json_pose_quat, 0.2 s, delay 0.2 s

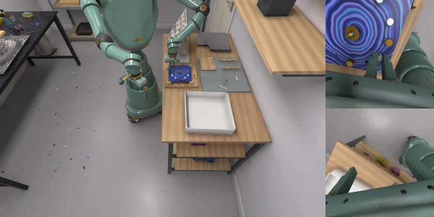R 598 -153 1058, 0 0 -100, -89 -45 0, 110. L 308 196 875, -1 0 -100, -37 -93 0, 11. Base. Camera 1249 -270 1797, -54 22 -82, 39 92 -2
{"right": {"position": [0.598, -0.153, 1.058], "rotation": [0.001, 0.851, -0.525, 0.002], "gripper": 0.110}, "left": {"position": [0.308, 0.196, 0.875], "rotation": [0.001, -0.982, 0.190, 0.007], "gripper": 0.011}, "base": [0.000, 0.000, 0.000]}

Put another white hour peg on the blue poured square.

{"right": {"rotation": [0.002, 0.851, -0.526, 0.002]}, "left": {"position": [0.307, 0.196, 0.865], "gripper": 0.006}}
